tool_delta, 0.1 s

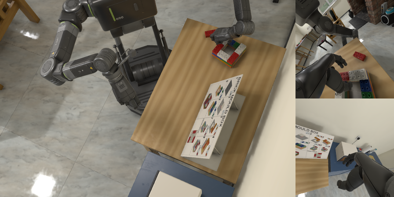R -269 1354 495, 0 100 0, 51 0 -86, 54, tips 15 12 124, 23 81 125, 6 81 125, -10 40 66, -22 39 59. L 142 1707 922, 0 100 0, 94 0 -33, 54, tips 15 -12 124, 24 -81 125, 6 -81 125, -10 -41 63, -22 -40 58. Base. Camera 1801, -14 93 34, 99 15 0

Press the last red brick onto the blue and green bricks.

R500500500500500500499t500500500i500500500m500500500r500500500l500500500 L479483499500500454501t500500500i500499500m500500500r500500501l500500500 B500500500
